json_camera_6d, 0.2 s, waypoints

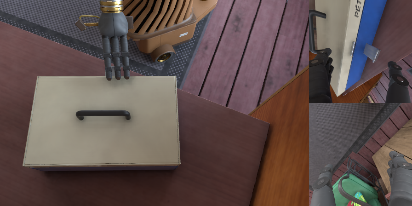R -631 -742 912, -2 35 94, 39 87 -31, 126, tips 0 -75 145, 23 74 147, 0 74 147, -23 74 147. L -110 -109 724, 0 89 46, -19 -45 87, 126, tips 0 76 145, 23 -74 147, 0 -74 147, -23 -74 147. Camera 750, 2 -35 -94
{"right": {"position": [-0.631, -0.742, 0.912], "rotation": [0.921, -0.356, 0.156, 0.388, 0.867, -0.312], "gripper": 0.126, "thumb": [0.000, -0.075, 0.145], "index": [0.023, 0.074, 0.147], "middle": [0.000, 0.074, 0.147], "ring": [-0.023, 0.074, 0.147]}, "left": {"position": [-0.110, -0.109, 0.724], "rotation": [-0.981, 0.091, -0.170, -0.193, -0.447, 0.873], "gripper": 0.126, "thumb": [0.000, 0.076, 0.145], "index": [0.023, -0.074, 0.147], "middle": [0.000, -0.074, 0.147], "ring": [-0.023, -0.074, 0.147]}}

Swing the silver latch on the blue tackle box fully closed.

{"right": {"position": [-0.631, -0.742, 0.912], "rotation": [0.921, -0.356, 0.156, 0.388, 0.867, -0.312], "gripper": 0.126, "thumb": [0.000, -0.075, 0.145], "index": [0.023, 0.074, 0.147], "middle": [0.000, 0.074, 0.147], "ring": [-0.023, 0.074, 0.147]}, "left": {"position": [-0.116, -0.109, 0.731], "rotation": [-0.980, 0.081, -0.180, -0.197, -0.408, 0.892], "gripper": 0.126, "thumb": [0.000, 0.076, 0.145], "index": [0.023, -0.074, 0.147], "middle": [0.000, -0.074, 0.147], "ring": [-0.023, -0.074, 0.147]}}
